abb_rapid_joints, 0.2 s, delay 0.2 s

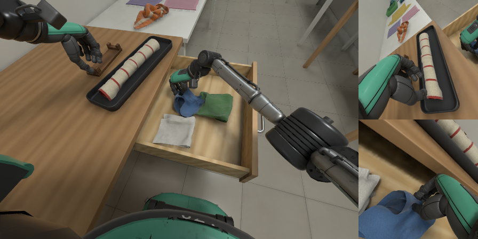R joints 65 -2 -57 49 71 -59 -46, 576 122 778, 1 4 -100, 20 98 4, 0, tips 14 39 123, 23 51 126, 3 53 126, -13 47 122, -27 49 109. L joints 54 105 -38 134 77 -55 43, 436 332 1010, 8 -1 -100, -100 0 -8, 26, tips 15 -26 124, 21 -68 125, 4 -67 125, -13 -68 122, -28 -70 109. Torso joints 224. Base. Head 11 49. Camera 138 16 1260, 53 13 -84, 20 -98 -3
T_ROB_R: MoveAbsJ [65.3,-1.5,-57.3,48.6,71.1,-59.4,-45.6], vmax, fine, tool0;
T_ROB_R: g_MoveTo 0.0;
T_ROB_R: Set_thumb [14.5,39.1,123.5];
T_ROB_R: Set_index [23.1,51.3,125.7];
T_ROB_R: Set_middle [3.1,52.9,126.3];
T_ROB_R: Set_ring [-12.8,47.2,121.6];
T_ROB_R: Set_little [-27.2,49.1,109.2];
T_ROB_L: MoveAbsJ [53.8,104.7,-37.8,134.0,76.8,-55.5,42.7], vmax, fine, tool0;
T_ROB_L: g_MoveTo 26.3;
T_ROB_L: Set_thumb [15.3,-26.2,124.4];
T_ROB_L: Set_index [21.1,-67.7,125.3];
T_ROB_L: Set_middle [4.3,-67.3,125.0];
T_ROB_L: Set_ring [-12.8,-67.8,121.5];
T_ROB_L: Set_little [-27.7,-69.8,109.0];
Set_torso [223.7];
Set_base [0.0,0.0,0.0];
Set_head [11.5,48.7];

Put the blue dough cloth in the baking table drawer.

T_ROB_R: MoveAbsJ [65.8,-2.0,-59.7,46.2,75.2,-55.9,-48.0], vmax, fine, tool0;
T_ROB_R: Set_thumb [17.7,62.2,113.5];
T_ROB_R: Set_index [19.5,36.7,119.2];
T_ROB_R: Set_middle [4.4,44.1,121.5];
T_ROB_R: Set_little [-27.3,49.1,109.2];
T_ROB_L: MoveAbsJ [53.8,104.7,-37.9,134.0,76.7,-55.4,42.7], vmax, fine, tool0;
T_ROB_L: g_MoveTo 26.1;
T_ROB_L: Set_thumb [15.4,-25.6,124.7];
T_ROB_L: Set_index [20.9,-68.4,125.3];
T_ROB_L: Set_middle [4.3,-67.3,125.1];
T_ROB_L: Set_ring [-12.7,-67.6,122.1];
T_ROB_L: Set_little [-27.5,-69.6,108.9];
